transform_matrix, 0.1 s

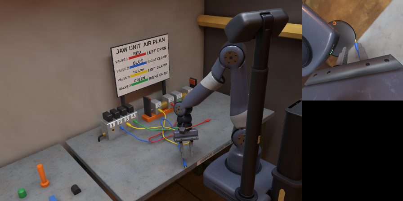R 243 183 65, -29 19 -94, 56 83 0, 32. Base. Camera -505 933 868, 72 -54 -43, -63 -78 -7
matrix: -0.779 0.557 -0.288 0.243 0.524 0.831 0.188 0.183 0.344 -0.004 -0.939 0.065; gripper: 0.032
base: 0.000 0.000 0.000

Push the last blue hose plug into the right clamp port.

matrix: -0.777 0.560 -0.287 0.245 0.528 0.828 0.189 0.184 0.344 -0.005 -0.939 0.061; gripper: 0.028
